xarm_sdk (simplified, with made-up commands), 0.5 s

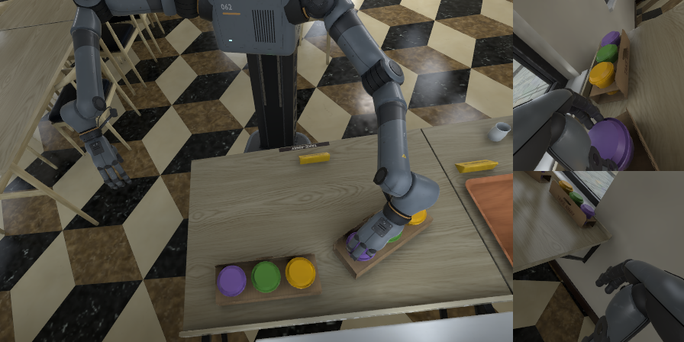R 600 -361 148, 0 1 -100, 77 64 1, 88, tips 17 -6 124, 28 99 124, 6 99 125, -17 99 121. L 663 437 96, 3 -1 -100, -81 58 -2, 58, tips 17 -10 124, 27 -84 125, 6 -84 124, -13 -41 60. Base. Camera 956 296 881, -50 -23 -83, -25 96 -11
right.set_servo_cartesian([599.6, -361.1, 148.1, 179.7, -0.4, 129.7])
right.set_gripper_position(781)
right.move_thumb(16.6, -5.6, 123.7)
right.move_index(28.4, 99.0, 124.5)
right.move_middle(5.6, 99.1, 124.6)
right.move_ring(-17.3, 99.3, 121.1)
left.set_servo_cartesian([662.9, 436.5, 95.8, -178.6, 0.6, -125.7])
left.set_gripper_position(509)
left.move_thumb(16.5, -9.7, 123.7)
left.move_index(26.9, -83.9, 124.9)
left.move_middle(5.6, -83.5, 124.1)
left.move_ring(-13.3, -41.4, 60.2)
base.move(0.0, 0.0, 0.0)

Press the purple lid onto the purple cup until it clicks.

right.set_servo_cartesian([601.1, -360.2, 147.3, 179.8, -0.5, 129.7])
right.set_gripper_position(780)
right.move_thumb(16.8, -5.6, 123.6)
right.move_index(28.0, 99.1, 124.4)
right.move_middle(5.6, 99.6, 125.1)
right.move_ring(-17.4, 99.1, 121.2)
left.set_servo_cartesian([662.4, 437.6, 88.0, -178.9, 0.3, -125.7])
left.set_gripper_position(376)
left.move_thumb(17.6, -15.8, 123.7)
left.move_index(27.0, -81.5, 125.0)
left.move_middle(5.6, -80.5, 125.0)
left.move_ring(-13.2, -41.4, 60.1)
